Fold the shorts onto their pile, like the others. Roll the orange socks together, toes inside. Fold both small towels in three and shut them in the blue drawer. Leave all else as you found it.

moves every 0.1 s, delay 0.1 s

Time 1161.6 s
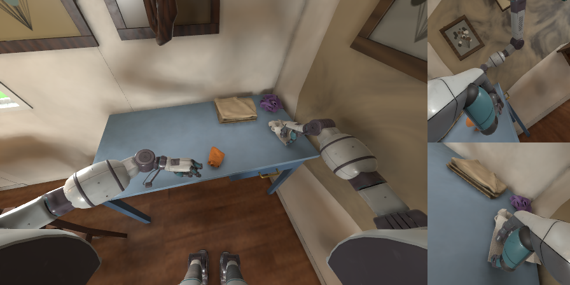C552 R618676401500600501479499598036t522530653i530586654m506586654e639616263 L481663331556583504418556494000t530446600i526441653m508445593e352606254 E500552

R500503500
R500503500
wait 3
Ri500500501
Rt500499500m500500501
hold
hold
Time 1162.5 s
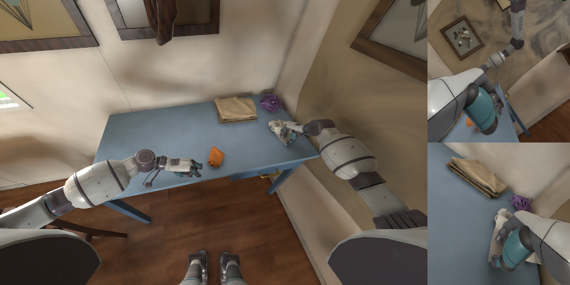C552 R619677401500600501479499598036t521530653i530586655m506586655e639616263 L481663331556583504418556494000t530446600i526441653m508445593e353606255 E500552

Rm500501500
R498503499
R493502498i500501500
R486502496
R479503495500501500500
R474502493500502500500
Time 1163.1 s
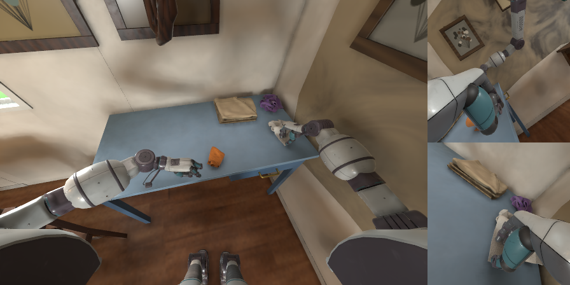C552 R617677400500600501479499598036t521529653i530586655m506586655e638617262 L481663331556583504418556494000t530446600i526441653m508445593e352606255 E500552

R470503492499503500500t500500501
R468502491499503500500
R467502492499502500500
R467503492499502500500
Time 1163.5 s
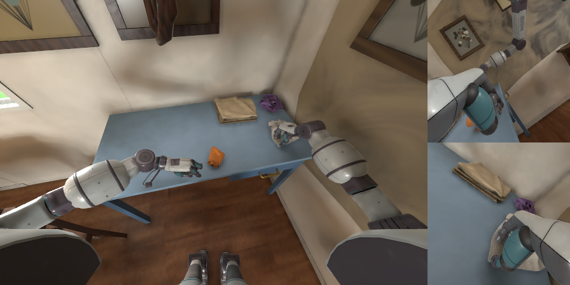C552 R605677397500600501483499598037t521529654i530586655m506587655e636620260 L481663331556583505418556494000t530446600i526441653m508445593e352606255 E500552

R467503492499503500500t501500500
R466503491500503500500
R466503491500502500500i500501499
R466503491499502500500t501500499
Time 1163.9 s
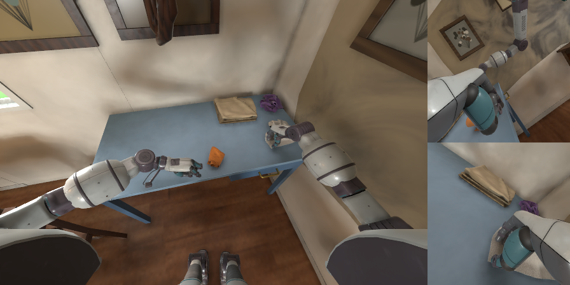C552 R592677394500600501486499599036t521530654i530586655m506586655e631625259 L481663331556583504418556494000t530446600i526441653m508445593e352606255 E500552

R466503491499502500500
R467503491500503500500
R467503492500503500500t501499500
R467503491499503500500t501501500i500501501m500499500
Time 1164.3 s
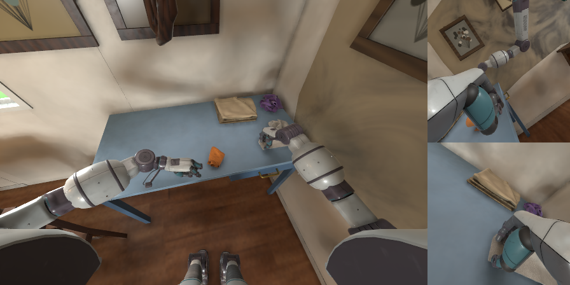C552 R580677391500600501490499599036t521530653i530587654m506586654e626630258 L481663331556583504418556494000t530446600i526441653m508445593e352606255 E500552

R466502491499502500500t501505499i500499500m500498499
R466503491499502500500t501509498i500496499m500497499
R466503492500502500500t501509498i500495499m500497499
R467502492499503500500t500505500i500497500
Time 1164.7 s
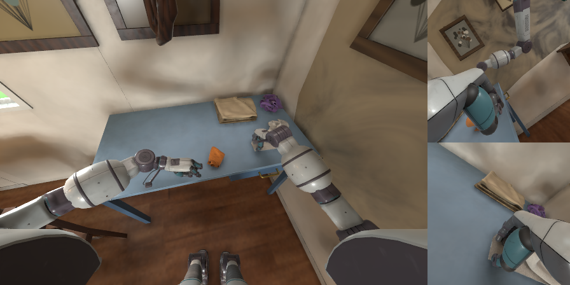C552 R567677387500600500493500600030t522534652i529586654m506584654e619635258 L481663331556583504417556494000t530446600i526441653m508445593e352606255 E500552

R467502491499503500500t500500501i500500501
R467502491t500498501m500500501
R470502492500502499500t500497501
R474503494m500499501
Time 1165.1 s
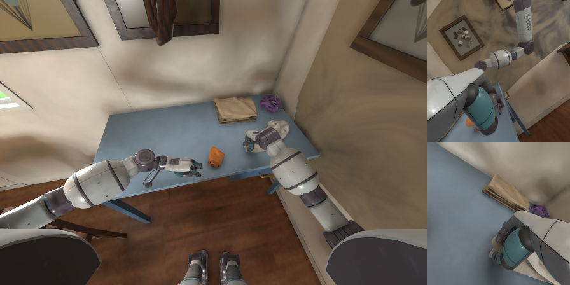C552 R554677384500600500497500600024t522538652i529583654m506583653e611640258 L481663331556583505417556494000t530446600i526441653m508445593e352606255 E500552

R480503495499501500500
R487503496499501500500
R493503498t500498500
hold
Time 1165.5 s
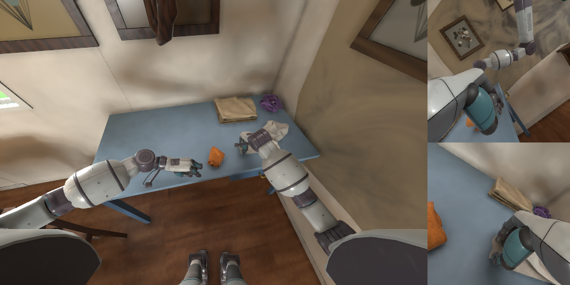C552 R546677382500600500499500600026t521536652i529583654m506582654e606642259 L481663331556583505418556494000t530446600i526441653m508445593e352606255 E500552

hold
Rt500499501i501501501
Li499498501
Lt500499506i498490503m500500504
Ri500501500 Lt497507532i498472505m499500521
Rm500499500 Lt494535552i500454505m498477548
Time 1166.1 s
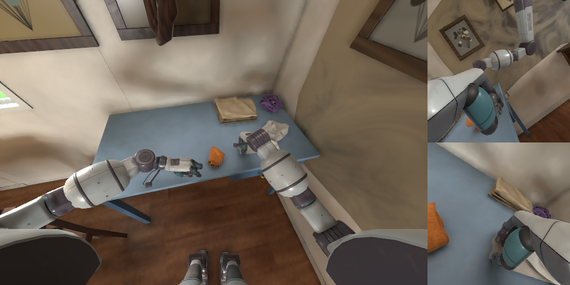C552 R545677382500600501499499600026t521536653i530583655m506581654e605643259 L481663331556583505418556494000t530446601i526439654m508446594e352606255 E500552

Lt493558545i503448500m498440554
Lt495556522i505454495m498428538
Lt497537502m499446514
Lt499517497i503486496m500476501
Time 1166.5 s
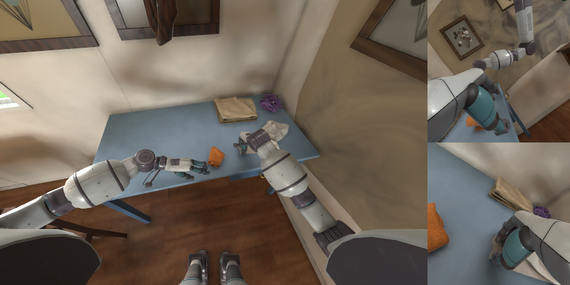C552 R545677382500600500499500600026t521536653i530583654m506581654e605643259 L481663331556583504418556494086t523496655i527384657m506395653e352606255 E500552

Lt499508498m500492499
hold
R500502499 L500499501t500500501i500496499m500501500
R500499499 L500496502499498501500t500499500i500496499m500501500
